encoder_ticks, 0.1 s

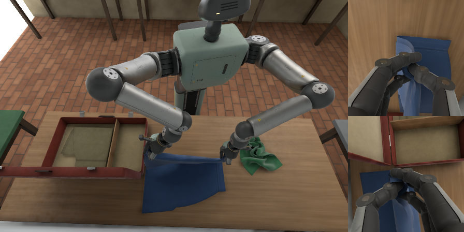R joints 132 37 -140 133 -82 13 3, 367 -361 277, -12 -46 -88, -97 25 0, 0, tips 0 -12 141, 23 -15 138, 0 4 148, -23 -11 141. L joints 101 14 -115 107 -66 4 -13, 450 35 164, 0 0 -100, 97 -25 0, 1, tips 0 13 142, 23 15 138, 0 -6 148, -23 7 143. Torso joints 823. Base. Camera 681 -316 1100, -50 12 -86, 23 97 1
3545,2474,452,3561,1116,2193,2082,0,0,-12,141,23,-15,138,0,4,148,-23,-11,141,3196,2205,737,3268,1302,2090,1904,1,0,13,142,23,15,138,0,-6,148,-23,7,143,823,0,0,2048

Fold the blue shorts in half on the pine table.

3545,2474,451,3561,1115,2193,2083,0,0,8,129,23,-16,137,0,-18,136,-23,-16,138,3196,2206,737,3268,1302,2089,1905,0,0,-10,129,23,16,138,0,18,136,-23,16,137,823,0,0,2048
